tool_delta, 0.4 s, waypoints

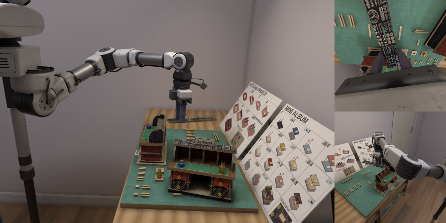R 63 324 986, 0 100 0, 27 0 -96, 39. Base. Camera 506, 1 29 96, 100 -3 0

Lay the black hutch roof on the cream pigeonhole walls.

R470508475500500449461
